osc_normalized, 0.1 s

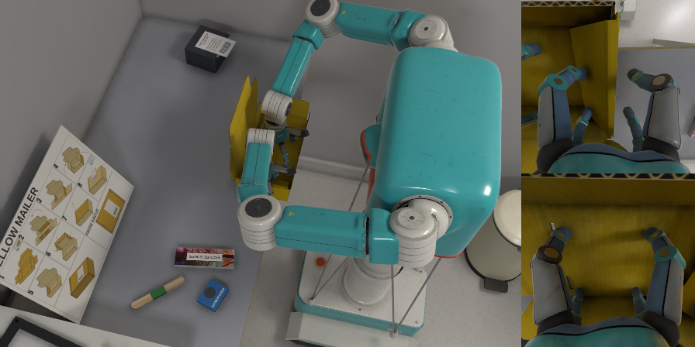R 398 -138 813, 1 1 -100, 71 70 1, 123, tips 0 -69 123, 68 0 123, 0 67 124, -68 0 123. L 408 15 851, 0 0 -100, -69 73 0, 75, tips 0 44 123, 45 0 123, 0 -45 123, -44 0 123. Base. Camera 247 824 2283, 10 -51 -86, -98 -22 2

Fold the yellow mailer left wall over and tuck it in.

[0.000, 0.000, 0.000, 0.000, 0.000, 0.000, -0.93, 0.000, 0.007, 0.000, 0.000, 0.000, 0.000, 0.000, 0.000, 0.000, 0.008, 0.000, 0.003, 0.002, 0.005, -0.042, 0.000, 0.000, 0.000, -0.18, 0.000, 0.000, 0.000, 0.000, 0.000, 0.000, 0.000, 0.000, 0.000, 0.000, 0.000, 0.000, 0.000, 0.000, 0.000]
